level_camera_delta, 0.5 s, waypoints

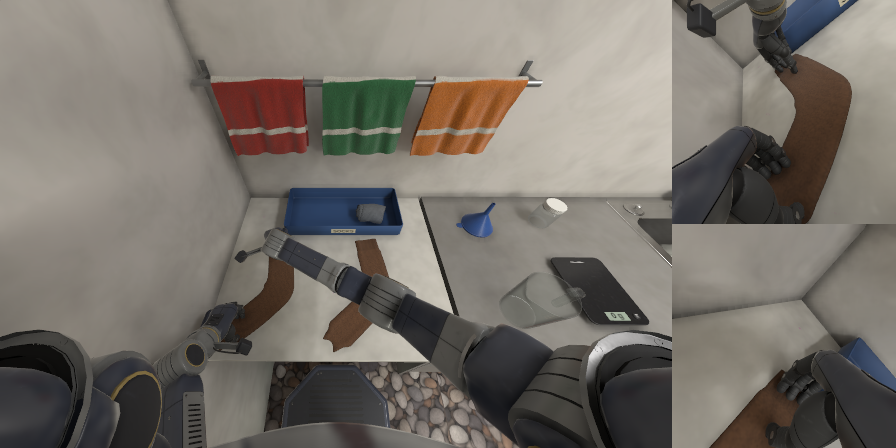R -212 691 418, -1 100 3, -41 -3 91, 35, tips 14 21 124, 21 72 125, 4 71 125, -13 72 122, -28 73 109. L -283 691 169, 0 100 3, 9 3 -100, 42, tips 15 -17 124, 21 -74 125, 4 -74 125, -12 -74 122, -28 -77 109. Base. Head 0 52. Camera 985, 0 79 62, 100 0 0

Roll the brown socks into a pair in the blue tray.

R505504493500500500485t501508500i500492500m500491500r500490500l500490500 L499503508500500500485t500494500i500509500m500510500r500510500l500509500 B500500500
